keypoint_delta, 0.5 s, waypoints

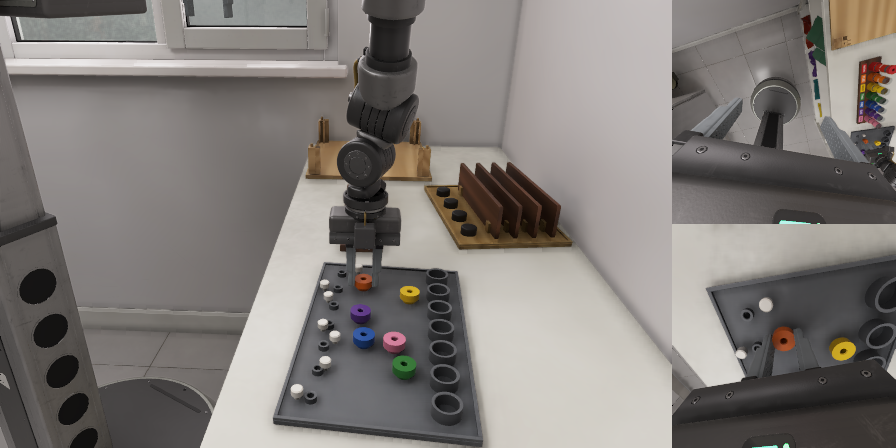R 46 444 736, 0 100 0, 100 0 -6, 28. L -295 55 1279, 0 100 0, 85 0 -52, 110. Camera 473, 0 42 91, 100 0 0

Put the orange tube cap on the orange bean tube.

R501464516528499499472499502
